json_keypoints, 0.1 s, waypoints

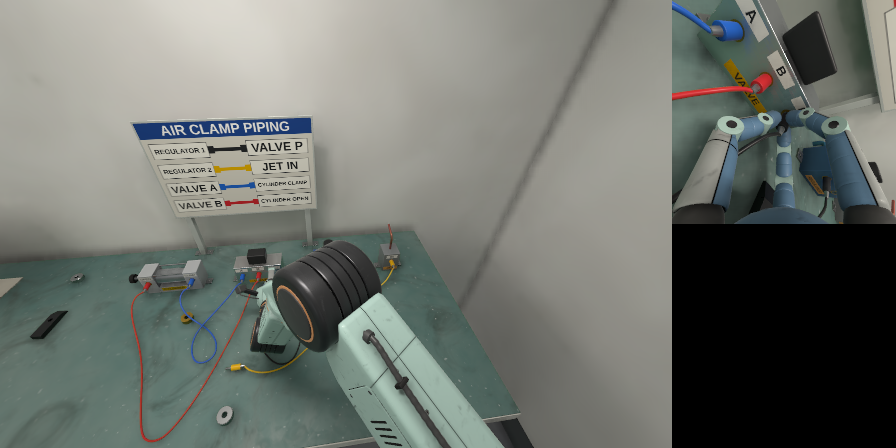R 617 323 898, 95 6 -29, 20 -86 48, 8, tips 0 -12 145, 10 5 144, -10 6 145. Base. Head -7 38. Camera 57 199 1522, 79 -10 -61, -13 -99 0
{"arm": {"points": [502.1, 316.5, 933.2, 613.8, 335.1, 891.3, 619.3, 311.3, 904.6], "thumb": [0.0, -12.1, 144.8], "index": [10.5, 5.2, 144.2], "middle": [-10.4, 6.0, 144.7]}, "base": [0.0, 0.0, 0.000], "head": [-0.129, 0.655]}

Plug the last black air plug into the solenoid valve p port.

{"arm": {"points": [510.0, 315.8, 933.2, 622.6, 330.7, 893.2, 626.5, 313.6, 902.7], "thumb": [0.0, -4.2, 140.4], "index": [0.5, 0.1, 138.3], "middle": [0.6, -0.1, 138.2]}, "base": [0.1, 0.9, 0.000], "head": [-0.134, 0.651]}
